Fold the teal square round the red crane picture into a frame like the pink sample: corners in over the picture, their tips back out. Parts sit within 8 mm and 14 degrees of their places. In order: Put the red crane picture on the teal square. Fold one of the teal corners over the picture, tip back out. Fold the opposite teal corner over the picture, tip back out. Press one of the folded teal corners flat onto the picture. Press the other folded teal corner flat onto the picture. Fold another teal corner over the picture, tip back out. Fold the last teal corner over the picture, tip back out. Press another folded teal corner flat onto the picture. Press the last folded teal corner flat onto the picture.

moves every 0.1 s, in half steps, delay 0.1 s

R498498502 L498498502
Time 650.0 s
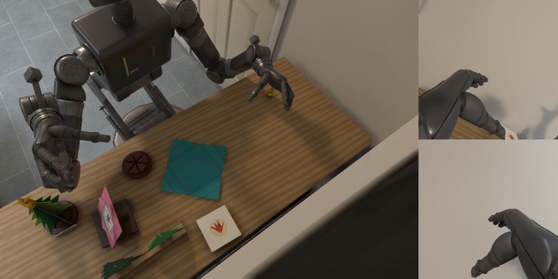C562 R445618302595500470473458413096t515488623i521606624m504606625r487607622l472604602e388704324 L552673376462513408415535540096t515512623i521394624m504394625r487393622l472396602e518738465

R499490504e507496503 L498490502e504492507
R495474507e518484506 L497474505e509472521
R496454509498500498500e525468513 L497454505498500498500e511448530
R495442507e528456516 L497442507e513436532
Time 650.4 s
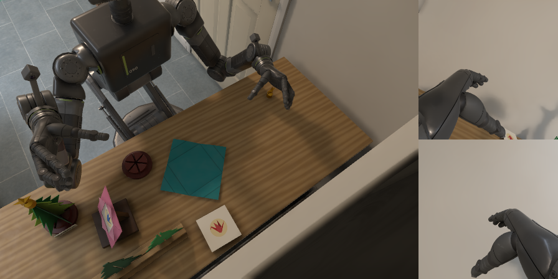C562 R445614303595500470473457414096t515488623i521606624m504606625r487607622l472604602e391701325 L551668376462513408415535540096t515512623i521394624m504394625r487393622l472396602e519733468

R497440505e528452514 L499440504e514432526
R500444502e524452515 L500446502e511436522
R502452500e519456518 L502452500e504440519
R502456500e517462521 L500456500e500442518
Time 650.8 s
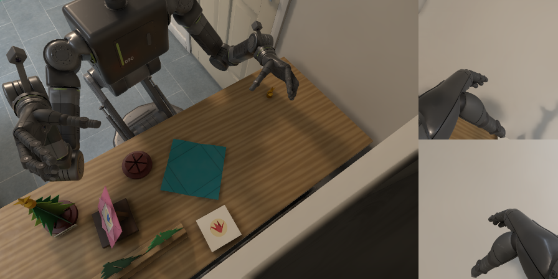C562 R445603303595500470473457414096t515488623i521606624m504606625r487607622l472604602e396692328 L551658376462513408416535540096t515512623i521394624m504394625r487393622l472396602e521721473

R500458498e519464520 L500458500e501442520
R502464500e520470524 L500466500e499444523
R503480497502500502500e520482524 L502480500502500502500e499456525
Re516496517 L502496502e500476516
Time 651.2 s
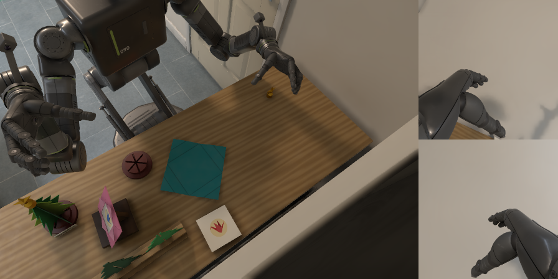C562 R445596303595500470473457414096t515488623i521606624m504606625r487607622l472604602e399686332 L552651376462513408415535540096t515512623i521394624m504394625r487393622l472396602e521710477

Le502494508
hold
hold
hold
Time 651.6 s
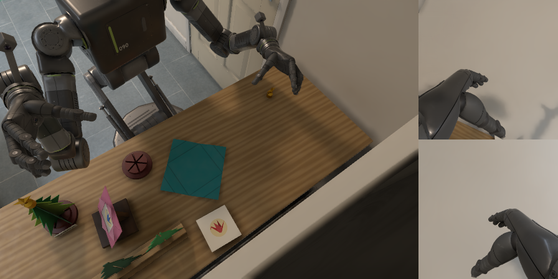C562 R445597302595501470473458413096t515488623i521606624m504606625r487607622l472604602e400686333 L552652376462514409415534541096t515512623i521394624m504394625r487393622l472396602e521709478

Rt501500500i500501500
Rt520512503i501507497m500504500r500501500
Rt550542495i502517492m500514497r499509497l499502499
Rt559572477i504532479m500534488r498516493l495508495
Rt535589458i505530478m500534485r496530483l491514489
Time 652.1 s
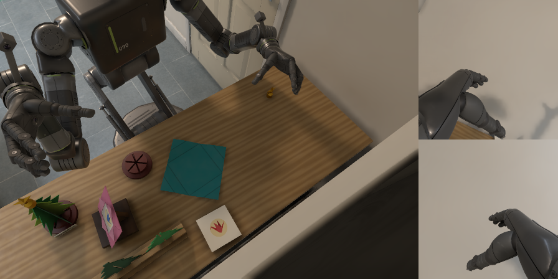C562 R445597302595501470473458413090t550511624i522615620m504616624r487612620l471605602e400686333 L552652376462514409415534541096t515512623i521394624m504394625r487393622l472396602e521709478

Rt495579455m501529482l490515486
Rt478549471i502509491r497520484l493510490
Rt482520489i500504496m500508493l496506493
Rt494501502i496490509m499493506r499502497l499502497
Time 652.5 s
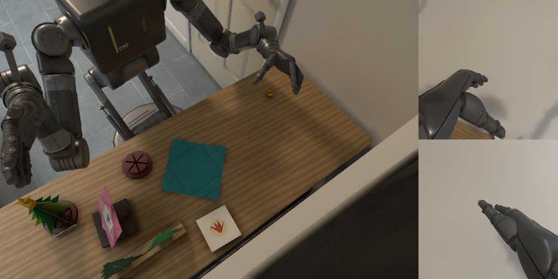C562 R445597302595501470473458413032t566597577i526638603m505650606r483639604l462619590e400686333 L552652376462514409415534541096t515512623i521394624m504394625r487393622l472396602e521709478

Rt496486510i491459524m499454522r501472517l501490508
Rt488471513i491428525m500408505r504422514l507453518
Rt476460507i495427513m502406466r507403476l514424495
Rt468458495i499448500m503440449r506429450l514432467
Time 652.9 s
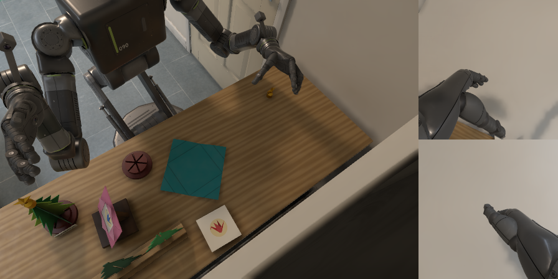C562 R445597302595501470473458413000t554589586i518602625m503603626r484611618l463606599e400686333 L552652376462514409415534541096t515512623i521394624m504394625r487393622l472396602e521709478

Rt477471493i501474496m502481463r504472457l518466459
Rt487484495
Rr500500494l500500491
Rt498498499i500498500m500500499r500501496l500500495
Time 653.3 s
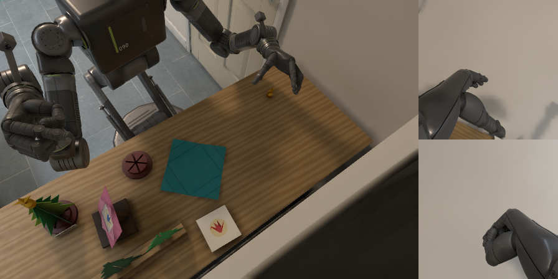C562 R445597302595501470473458413000t525548582i517551626m506543576r490539571l478538565e400686333 L552652376462514409415534541096t515512623i521394624m504394625r487393622l472396602e521709478

Rt498498499i500498500 Li499500500m500508500r500503501
Li497500500m500530494r500525500l501510505
Rt498498499r500500499 Li495500500m501553474r501555484l504540505
Li495500500m502552453r502559458l507562484
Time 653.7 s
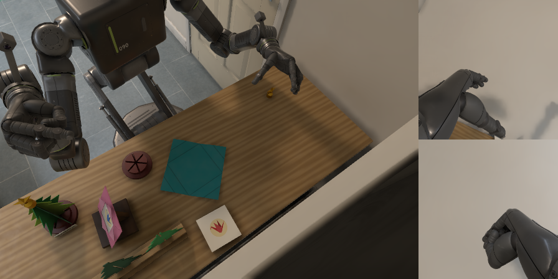C562 R445597302595501470473458413000t522545581i517548624m506543575r490540567l478538560e400686333 L552652376462514409415534541093t515512623i519394624m504414623r487409623l472401605e521709478

Ri500499500 L498498500m502531457r502539446l506553457
Ll503525456
Ri500499500 Lr501502484l500503472
Lm500500497r501500496l500500493
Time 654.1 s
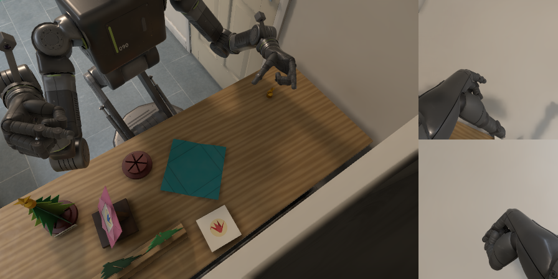C562 R445597302595501470473458413000t521544580i517548624m506543575r490540566l478538560e400686333 L552652376462514409415534541072t515512623i515395624m506456576r490460568l479462566e521709478

Lm500500499l501500498
R501506504497498503500 L498502498500500498500t500495502i500510502l501500498
R505520505492494510500 L494510491503502493500t500490501i500516500
R510542506484488520500 L489524478508506488500t500489501i500516497
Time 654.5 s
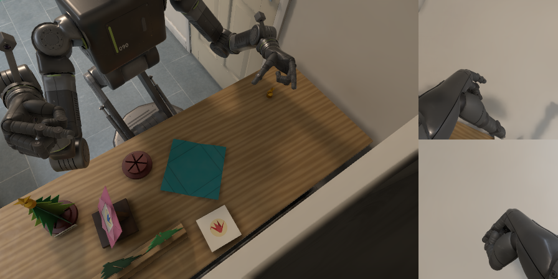C562 R446598303596502471475456414000t521544580i517547624m506543575r490540566l478538560e399687334 L552652375462514409416535541067t515510624i515400625m506456574r491460567l479461561e521710478

R514562509478482530500 L484538467512510481500t500489500i500512491
R517580511472478537500 L480550457515512476500t500490495i501511483
R520588514469476542500 L476556450516512472500t500488489i501511487
R522592514469474544500 L475560446516514470500t500488483i501510492
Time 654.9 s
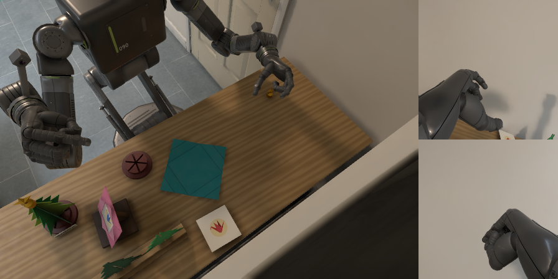C562 R449611304597518481495440420000t521544580i517547624m506543575r490540566l478538560e385696339 L548660368459526413424542549041t516495622i516420612m506456575r491460567l479461560e524707478

R524594515469474544500 L473564445518514469500t500490486i501510498
R526598517469474544500 L475564444518514469500t501489492i501511500
R529600518467474542500 L473564443518514469500t501489498i500505500
R531602520469474542500e450506522 L473562443518514469500t502489499i501505500
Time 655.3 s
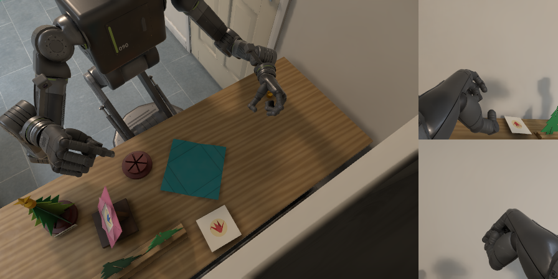C562 R453628307591540490524429433000t521544580i517547624m506543575r490540566l478538560e374698343 L544672359458543420436549559024t516482607i517431608m506456574r491460567l479461560e526705475

R531604520470476540500e461504519 L473562443518514469500t501492500
R532604522472478539500e469502515 L473560443518514469500t501494500
R532604523474480537500e473502514 L472560441518514469500t500502499i501506498m500500499r500500499l500499499
R532604523475480534500e480502513 L470558441518514469500t500504500i500501500m500500499
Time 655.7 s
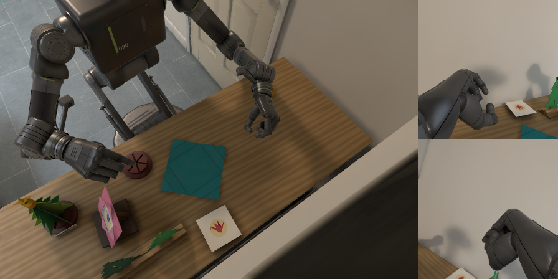C562 R459653311577564493556429457000t521544580i517547624m506543575r490540566l478538560e364699348 L538687346462562431456553572009t518470607i518436608m506457574r491460567l479461560e529702465

R532606525477480532500e486504511 L470558439518514469500t500499500m500499500
R532604525477482532500e490506510 L467556438518512469500t500494498i500504498m500500499r499500499l500500499
R532602525478484530500 L467554436518512469500t500499500i500499500m500500501r499500500l500500501
R532602525480484529500 L467552436518514469500t500499500
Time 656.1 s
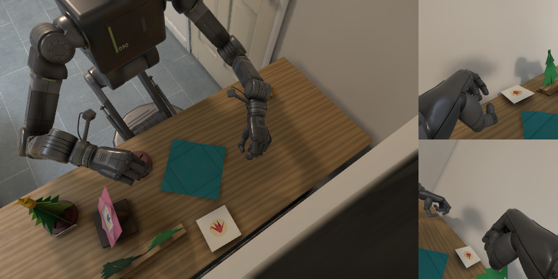C562 R465674316562578491575438476000t521544580i517547624m506543575r490540566l478538560e362700350 L532699334470577443474551582006t518469606i518439607m506456573r490460565l479461559e528699453

R533604527480482529500 L467552436518514469500m500500501r500500501
R533604527480482529500 L466552434518514469500
R533606527478482528500 L464552434518512469500
R531604528480484527500 L467548436516512472500
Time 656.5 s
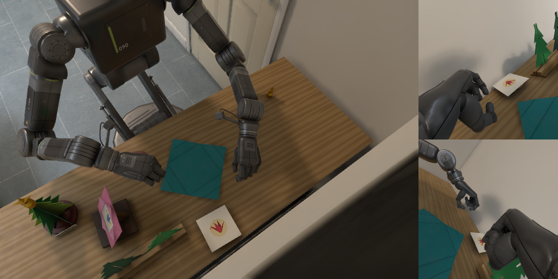C562 R470693319549586487586450491000t521544580i517547624m506543575r490540566l478538560e363701351 L527709323481587454490545589008t518469606i518437608m506456574r490460566l479461560e526695442

R531598526480484527500e528518508 L469544444515512474500
R528584524483486524500e530518505 L475536452513510476500
R523566519486490518500 L480528466510508481500
R513542513491494512500 L489516478506504488500
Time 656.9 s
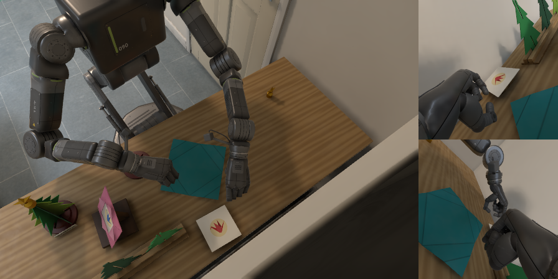C562 R476714324534592479594467507000t521544580i517547624m506543575r490540566l478538560e368705352 L521720311495594466506535594008t518469606i518437608m506456574r490460566l479461560e519688426

R506516507 L494506491
R501502504
hold
hold
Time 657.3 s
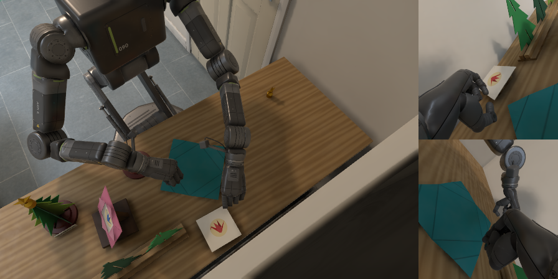C562 R477718325530592477595471510000t521544580i517547624m506543575r490540566l478538560e369705352 L520721308498594467508533594008t518469606i518437608m506456574r490460566l479461560e518687424

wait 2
R500496502 L501496504
R501494504
L501494504
hold
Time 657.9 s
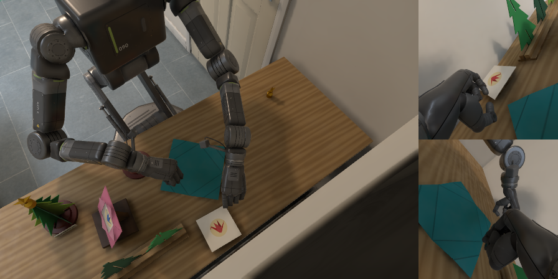C562 R477718325531592477595471510000t521544580i517547624m506543575r490540566l478538560e369705352 L520721309498594467508533594008t518469606i518437608m506456574r490460566l479461560e518687424

hold
hold
Li502504501
Li503510495
hold
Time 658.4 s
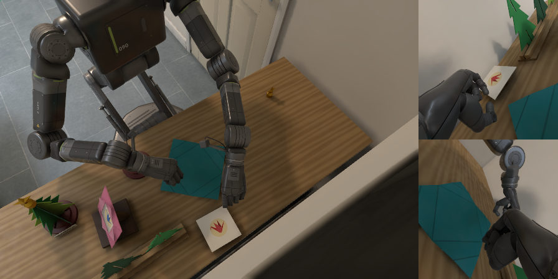C562 R477718325531592477595471510000t521544580i517547624m506543575r490540566l478538560e369705352 L520721309498594467508533594006t518469606i520441607m506456574r490460566l479461560e518687424

Li501510493
Li500509493
Li500508492
Li499508492
